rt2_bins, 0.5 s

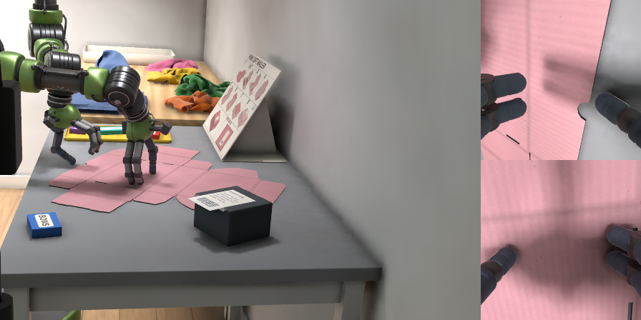R 531 -47 800, 14 -2 -99, 1 -100 2, 78, tips 0 -48 145, 12 47 147, -12 47 146. L 351 -29 810, 53 0 -85, -85 0 -53, 55, tips 0 36 134, 12 -35 135, -12 -35 135. Base. Camera 1167 -1415 1284, -26 92 -28, 95 29 7

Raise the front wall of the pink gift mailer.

0 128 129 125 128 128 128 84 128 126 128 128 128 128 128 129 128 130 127 123 128 128 128 144 128 128 128 128 128 128 128 128 128 128 128 128
